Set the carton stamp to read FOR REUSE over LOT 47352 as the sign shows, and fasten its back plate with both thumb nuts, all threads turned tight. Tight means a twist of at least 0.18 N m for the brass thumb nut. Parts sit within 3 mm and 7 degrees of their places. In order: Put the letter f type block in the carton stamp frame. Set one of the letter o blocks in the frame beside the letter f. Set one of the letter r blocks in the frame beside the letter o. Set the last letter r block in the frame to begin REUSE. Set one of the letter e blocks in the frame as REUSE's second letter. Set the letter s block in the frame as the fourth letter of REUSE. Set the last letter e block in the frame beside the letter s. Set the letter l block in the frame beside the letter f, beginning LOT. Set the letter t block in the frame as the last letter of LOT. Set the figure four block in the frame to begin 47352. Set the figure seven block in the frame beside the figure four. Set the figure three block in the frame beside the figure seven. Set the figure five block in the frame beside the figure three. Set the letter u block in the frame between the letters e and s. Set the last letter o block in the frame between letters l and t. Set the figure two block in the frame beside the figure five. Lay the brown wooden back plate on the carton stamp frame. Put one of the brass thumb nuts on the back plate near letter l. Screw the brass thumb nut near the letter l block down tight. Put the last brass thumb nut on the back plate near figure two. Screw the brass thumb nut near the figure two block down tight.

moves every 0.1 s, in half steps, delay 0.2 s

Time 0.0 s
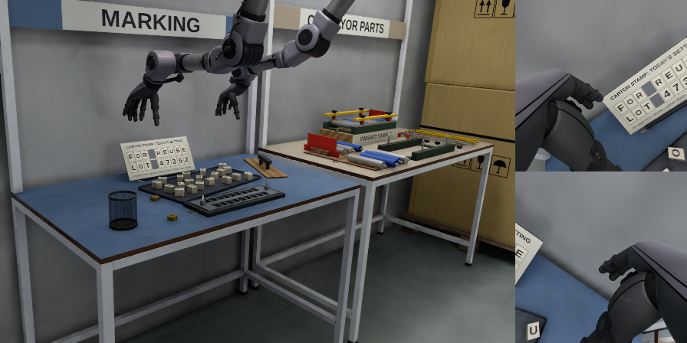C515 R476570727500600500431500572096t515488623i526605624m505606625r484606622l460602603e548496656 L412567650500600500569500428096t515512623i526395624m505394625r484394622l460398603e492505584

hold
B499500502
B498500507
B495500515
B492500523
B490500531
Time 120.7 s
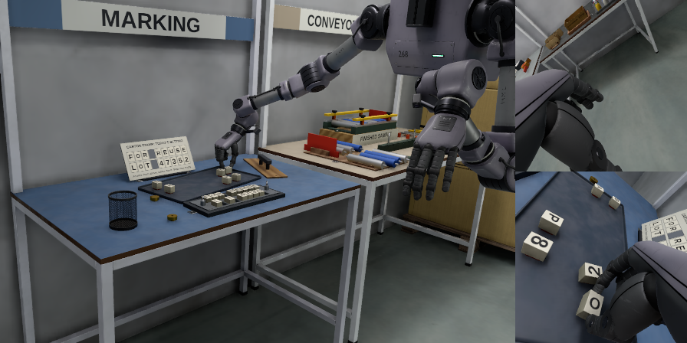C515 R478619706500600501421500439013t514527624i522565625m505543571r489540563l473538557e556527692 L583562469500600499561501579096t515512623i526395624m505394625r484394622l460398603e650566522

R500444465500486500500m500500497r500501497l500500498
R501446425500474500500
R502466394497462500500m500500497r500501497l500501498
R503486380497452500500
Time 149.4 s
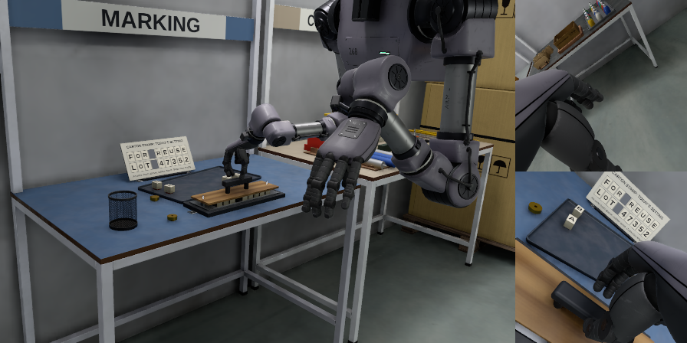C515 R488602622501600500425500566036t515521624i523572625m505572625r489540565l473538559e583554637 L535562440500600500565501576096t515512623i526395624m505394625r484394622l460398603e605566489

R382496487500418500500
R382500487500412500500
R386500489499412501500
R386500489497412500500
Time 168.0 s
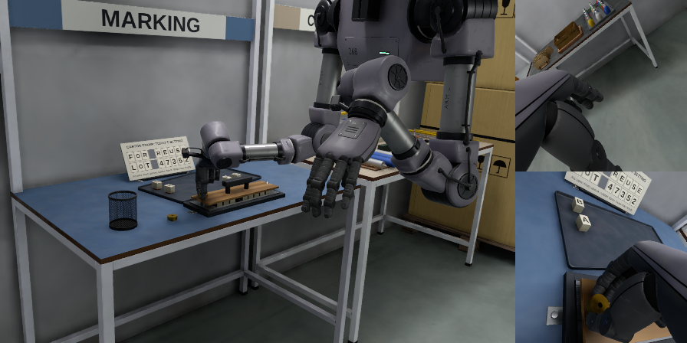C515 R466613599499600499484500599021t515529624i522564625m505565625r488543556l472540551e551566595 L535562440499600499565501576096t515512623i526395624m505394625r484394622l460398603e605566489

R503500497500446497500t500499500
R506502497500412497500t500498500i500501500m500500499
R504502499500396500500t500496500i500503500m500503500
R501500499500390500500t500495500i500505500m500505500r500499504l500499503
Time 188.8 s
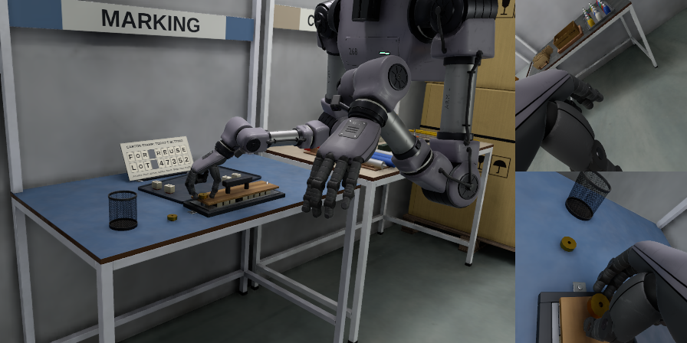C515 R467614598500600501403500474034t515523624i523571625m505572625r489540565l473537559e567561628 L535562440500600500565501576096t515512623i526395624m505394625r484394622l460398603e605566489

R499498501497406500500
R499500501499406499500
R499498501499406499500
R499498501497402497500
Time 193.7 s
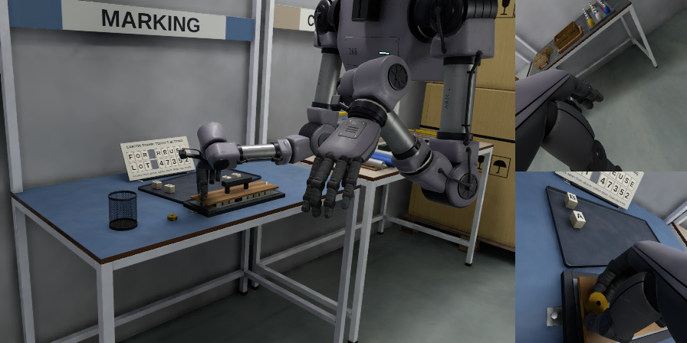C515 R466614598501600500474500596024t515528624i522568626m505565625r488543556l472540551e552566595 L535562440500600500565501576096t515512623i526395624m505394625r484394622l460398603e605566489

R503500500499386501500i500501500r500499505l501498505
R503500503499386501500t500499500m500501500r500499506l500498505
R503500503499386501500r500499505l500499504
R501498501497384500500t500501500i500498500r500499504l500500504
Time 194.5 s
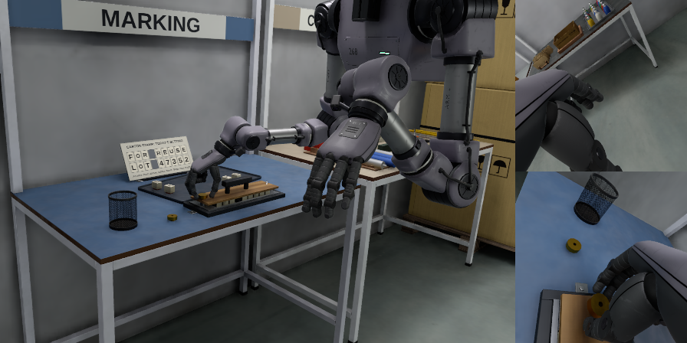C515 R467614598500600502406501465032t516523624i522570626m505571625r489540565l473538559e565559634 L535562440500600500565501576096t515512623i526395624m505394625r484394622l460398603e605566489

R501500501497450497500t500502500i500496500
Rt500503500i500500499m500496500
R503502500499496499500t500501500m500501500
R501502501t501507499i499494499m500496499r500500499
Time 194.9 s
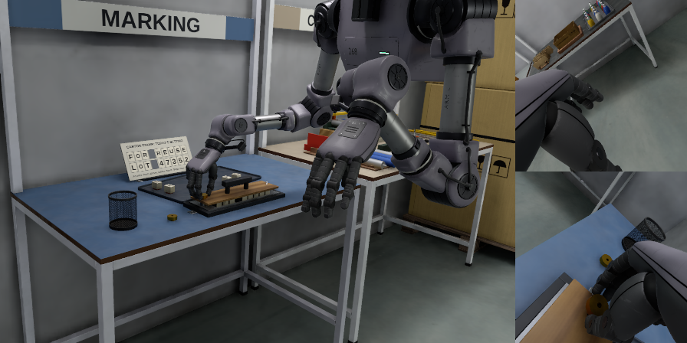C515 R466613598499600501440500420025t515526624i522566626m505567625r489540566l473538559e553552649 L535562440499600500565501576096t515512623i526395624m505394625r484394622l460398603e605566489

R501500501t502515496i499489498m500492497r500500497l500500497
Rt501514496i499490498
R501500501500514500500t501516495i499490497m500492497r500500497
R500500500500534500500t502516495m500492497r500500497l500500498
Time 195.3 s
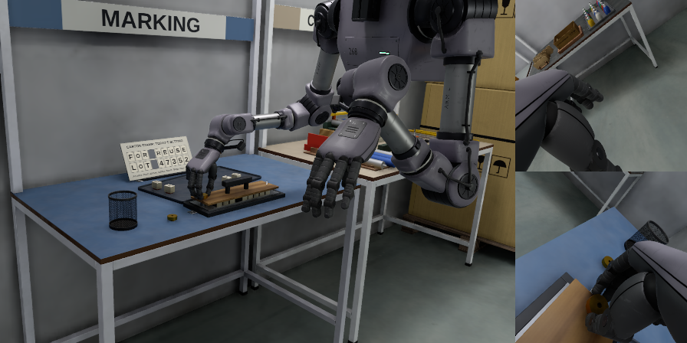C515 R466613599500600500442500419022t515528624i522565625m505566625r489540565l473538558e553551650 L535562440500600499565501576096t515512623i526395624m505394625r484394622l460398603e605566489

R501500499500550500500r500500497l500500498
R501500499500562500500t504517495i499490497m500491497r500500497l500500498
R501500499500566500500t505520494i499489497m500490496r500501497l500501498
R500500497500570500500t506522492i499487496m500489495l500501498
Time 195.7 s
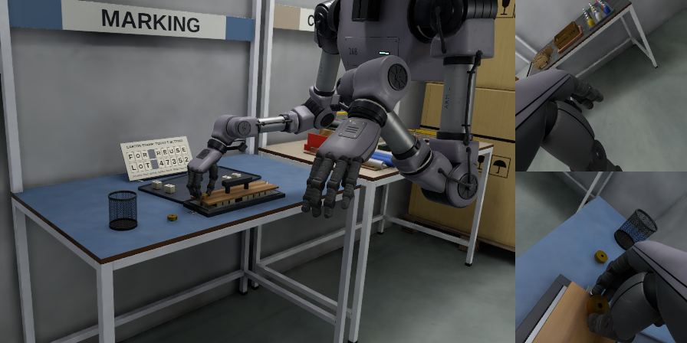C515 R467613599500600500425500433021t513529624i522564625m505566625r489540561l473538555e558554646 L535562440500600500565501576096t515512623i526395624m505394625r484394622l460398603e605566489

R499500499501570499500t507522492r500501498l500501498
R499500499503570500500i499488496r500501498l500501498
R499500499501556501500t509522493
R500500500500480500500
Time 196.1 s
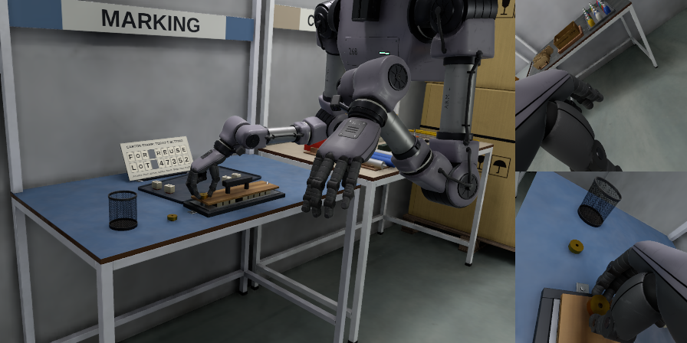C515 R467613598501600500403501476021t511529623i522564625m505565625r488541558l473539553e566560632 L535562440500600499565501576096t515512623i526395624m505394625r484394622l460398603e605566489

hold
hold
Rt498519493i499488496r500501499l500501499
hold
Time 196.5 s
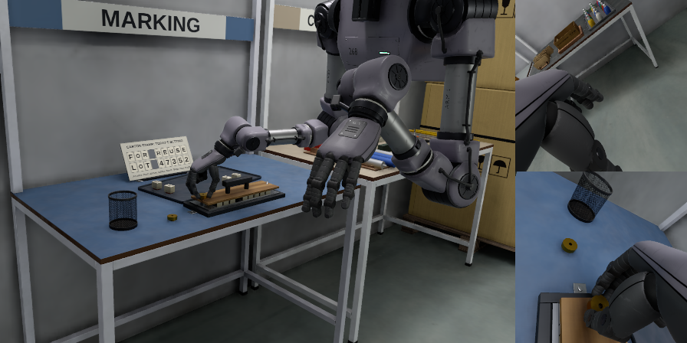C515 R466613599500600500402500480018t520531623i522563625m505565624r488542556l472539551e567560630 L535562440499600500565501576096t515512623i526395624m505394625r484394622l460398603e605566489

Rt498517494i499489497m500490497
Rt498519493i499488496m500489496
R501500501500504500500t498523491i499486495m500487495
R501500501500514500500t498524491
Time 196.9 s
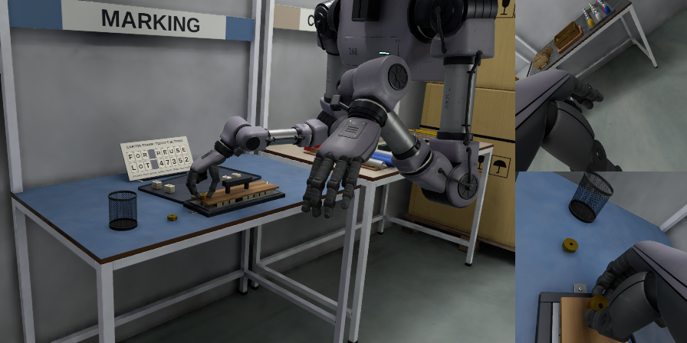C515 R466614598501600500402500480018t519531623i522563625m505565624r488543556l472540550e567560631 L535562440500600499565501576096t515512623i526395624m505394625r484394622l460398603e605566489

R503500500500524500500t498524490
R503500500500528500500i499486495m500486494
R501500501500528500500
R500500503500528500500
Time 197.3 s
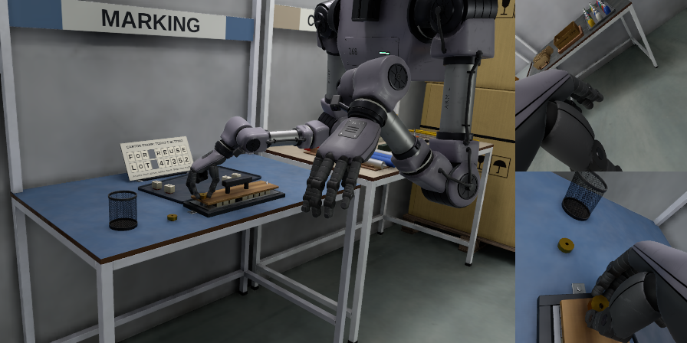C515 R466613598500600500401500489018t516531623i522563625m505566625r488543556l472540550e568561627 L535562440500600499565501576096t515512623i526395624m505394625r484394622l460398603e605566489

R503500503501528499500
R503500503501528499500
R501500504501528499500t505524491i499488496
R503498506500528500500
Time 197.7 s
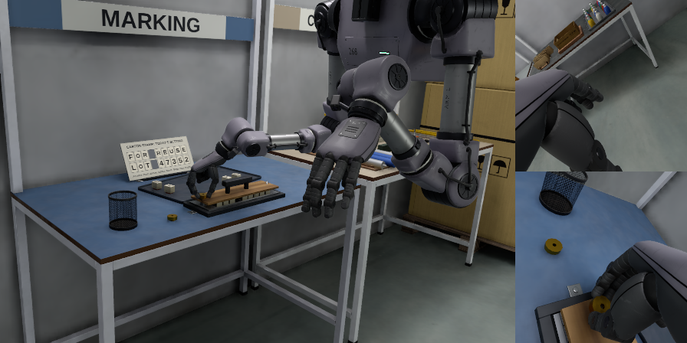C515 R466613598500600499400500509018t512531623i522561625m505567625r488543556l472540550e569563621 L535561440499600499565501576096t515512623i526395624m505394625r484394622l460398603e605566489

R503500506500526500500
R503500506501518499500t508525491m500483493
R504500507501514499500
R504500507501512499500
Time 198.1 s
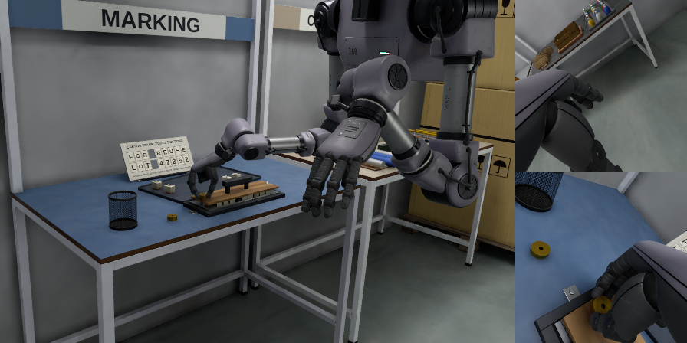C515 R466613597500600499404500528018t511531623i522560624m505567625r488543556l472540550e568564615 L535561439499600499565501576096t515512623i526395624m505394625r484394622l460398603e605566489

R505500506501510499500
R503500503500498500500t509525490i499490496
hold
hold
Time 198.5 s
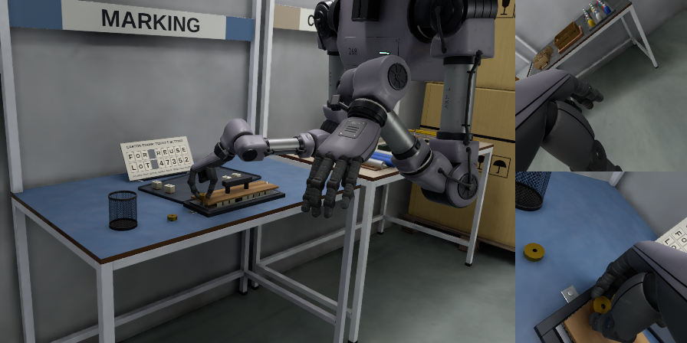C515 R466613597500600499406500535018t511531623i522560624m505567625r488543556l472540550e568565612 L535561440499600499565501576096t515512623i526395624m505394625r484394622l460398603e605566489

hold
hold
Rt506517495i499493498m500489496
Rt501504499i500498499m500497499
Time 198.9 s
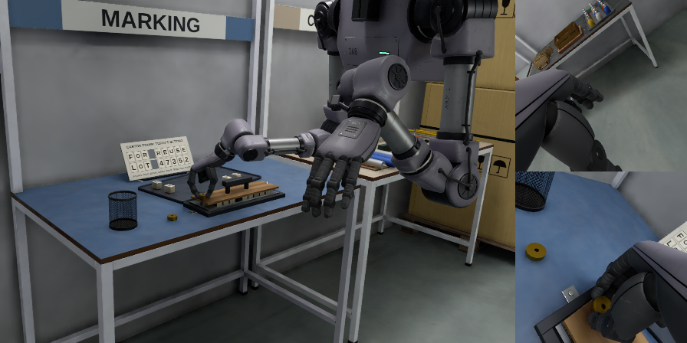C515 R466613597499600499405500532018t513531623i522560624m505567625r488543556l472540550e568565613 L535562440500600499565501576096t515512623i526395624m505394625r484394622l460398603e605566489

Rt500499500i500501500m500501500
hold
Ri500501500
Rt500499500m500501500
Rt500497500i500503500m500503500
Rt501492500i501509500m500507499r500498504l500499503
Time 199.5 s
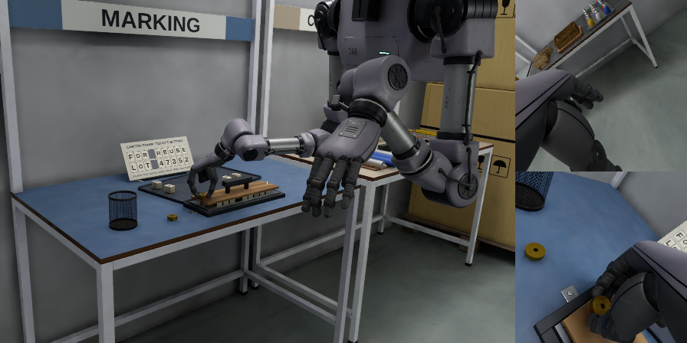C515 R466613598500600499406500533022t512529623i522563625m505569625r488543556l472540550e568565613 L535562440500600499565501576096t515512623i526395624m505394625r484394622l460398603e605566489

Rt502493501i501511500m500505500r500499505l501497505
Ri501508500m500502500r500499505l501498506
R499494499i500502500m500498500r500499506l500499505
R496478496500494500500t501500500m500498500l500500504
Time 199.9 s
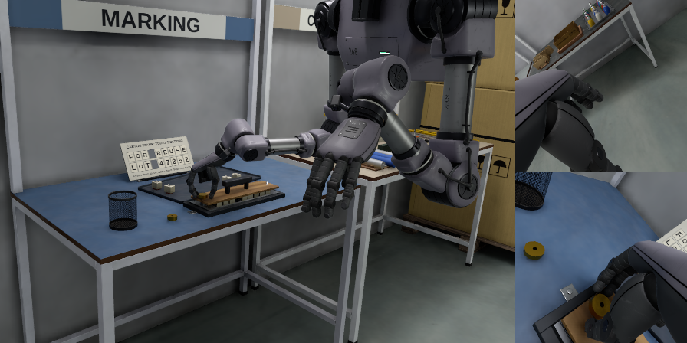C515 R466613598500600499406500533037t514522624i523573625m505575625r488542560l473538554e568565613 L535562440500600500565501576096t515512623i526395624m505394625r484394622l460398603e605566489

R485466484500482500500r500499504
R460468458500454500500
R443480433500430500500
R436492426500416500500
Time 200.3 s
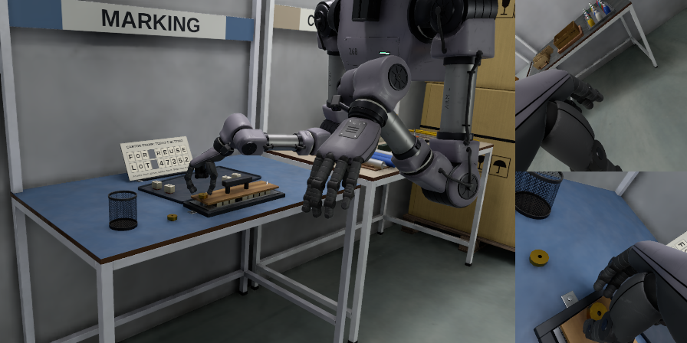C515 R464609595500600499403500524037t515521624i523573625m505573625r489540565l473538559e567565613 L535562440500600500565501576096t515512623i526395624m505394625r484394622l460398603e605566489

R440508430500412500500
R447528440500418500500
R458542449500430500500
R476546468499452501500
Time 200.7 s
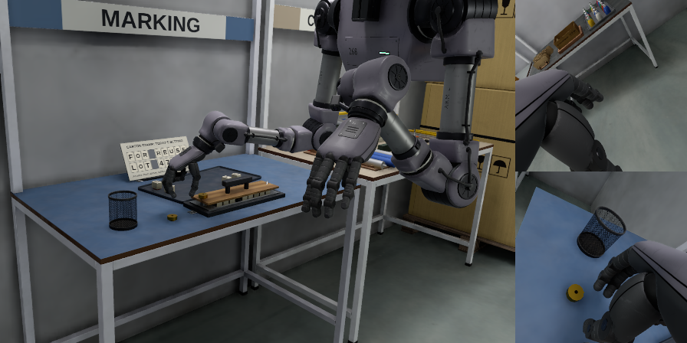C515 R451609580500600500407501464037t515521624i523573625m505573625r489540566l473538559e553565612 L535562440500600499565501576096t515512623i526395624m505394625r484394622l460398603e605566489

R491540487499474501500
R500522500
hold
hold
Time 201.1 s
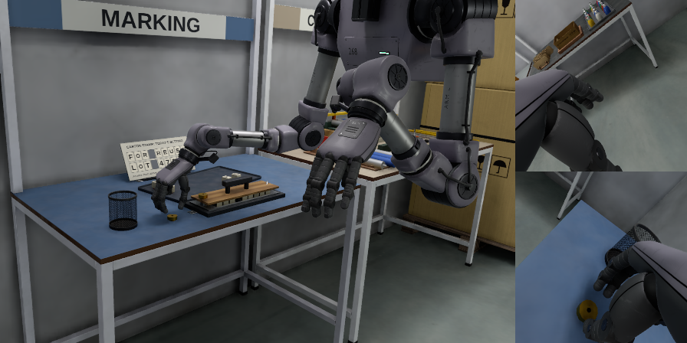C515 R447617575500600500422500438037t515521624i523573625m505573625r489540566l473538559e542565611 L535562440500600499565501576096t515512623i526395624m505394625r484394622l460398603e605566489

R500512500
R501522501500498500500
R500524500
R500518500t500501500m500498500
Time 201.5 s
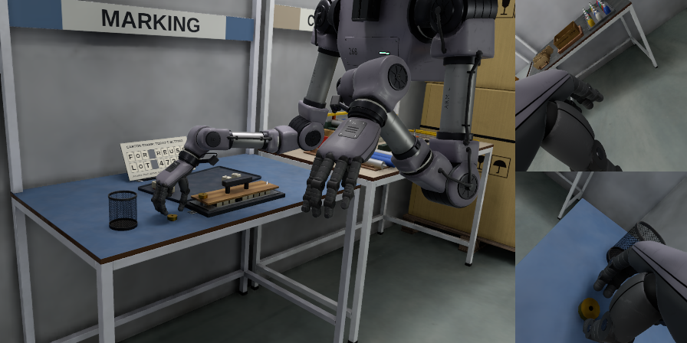C515 R447619575500600500422500437037t515521624i523573625m505573625r489540566l473538559e542565611 L535562440500600500565501576096t515512623i526395624m505394625r484394622l460398603e605566489

R500512500t500504500i500496500m500495500
R500506500t500508500i499493500m500492500
R500504500t500509500i499490500m500495500
R499504499t500503500i500497500m500495500
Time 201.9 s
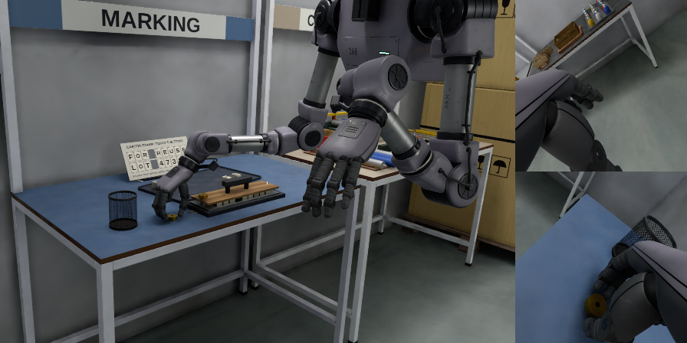C515 R447622575500600500422500437032t515523624i523571625m505570625r489540566l473538559e542565611 L535562440500600499565501576096t515512623i526395624m505394625r484394622l460398603e605566489

Ri500501500m500499500
Rt501505499i500499500m500498499r500500499
Rt501511497i500496499m500496498r500500497l500500497
Rt501507498i500497499m500498499
R500496500t501508498i500496499m500497499r500500497
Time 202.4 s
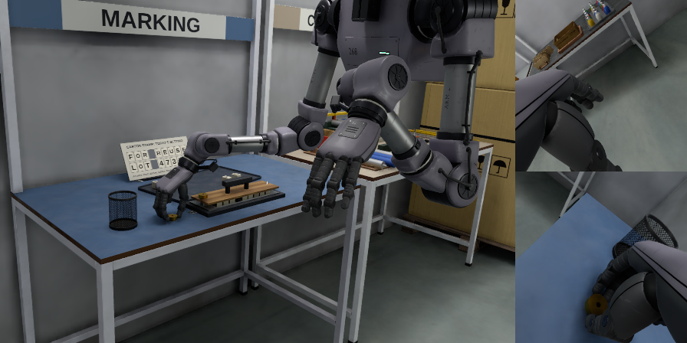C515 R447623575500600500422500437024t515527624i522567625m505565625r489540566l473538559e542565610 L535562440500600500565501576096t515512623i526395624m505394625r484394622l460398603e605566489

R500474500r500500497l500500498
R500446500t501508498i500495499m500495499l500500498
R499416501r500500497l500500498
R500400500t501509498l500501498
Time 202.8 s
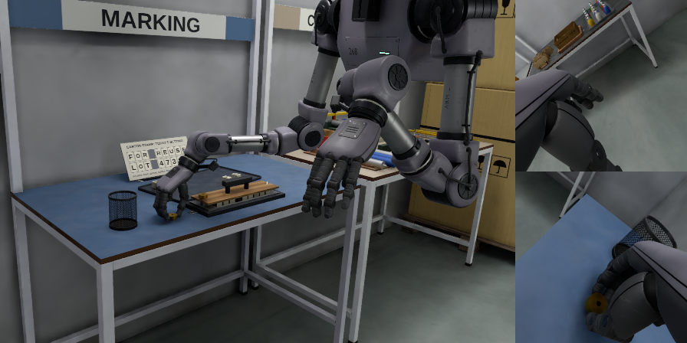C515 R447621575500600500422500437022t515529624i522567625m505565625r489540562l473538556e542565611 L535562440500600500565501576096t515512623i526395624m505394625r484394622l460398603e605566489

R500410500t501511498i500494499m500495498r500501497l500501498
R500438500499500499500t501512497m500494498l500501498
R500470500t501513496i499493498r500501498l500501498
Rt501514496i499492498m500493497r500501499
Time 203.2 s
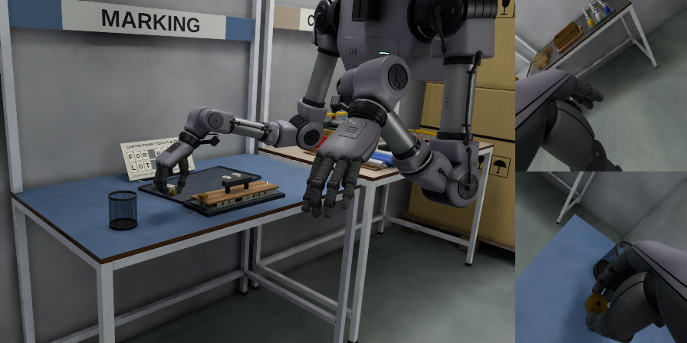C515 R447602575499600500422500437022t515529624i522567625m505564625r489540558l473538553e541564614 L535562440500600500565501576096t515512623i526395624m505394625r484394622l460398603e605566489

Rr500501499l500501499
Rr500501499
B499500499
B492496495
